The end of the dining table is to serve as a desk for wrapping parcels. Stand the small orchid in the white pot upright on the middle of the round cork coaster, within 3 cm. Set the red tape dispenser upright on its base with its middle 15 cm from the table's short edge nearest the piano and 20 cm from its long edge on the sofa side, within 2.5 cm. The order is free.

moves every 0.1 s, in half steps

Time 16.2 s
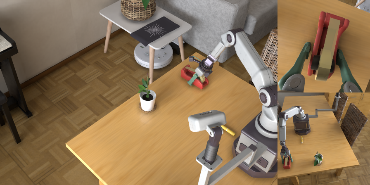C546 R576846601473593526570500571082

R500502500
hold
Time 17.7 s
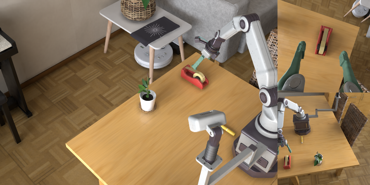C546 R579813598473593526570500571100

hold
hold
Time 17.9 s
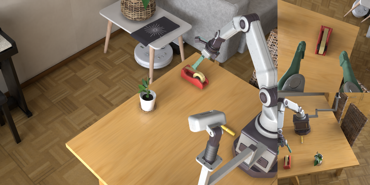C546 R580813598473593526570500571100

hold
hold
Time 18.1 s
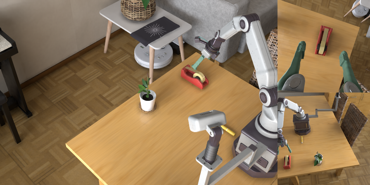C546 R580813598473593526570500571100

hold
hold
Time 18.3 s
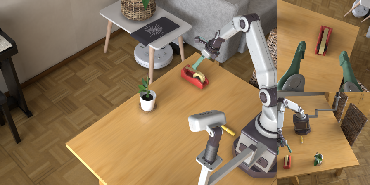C546 R580813598473593526570500571100

done
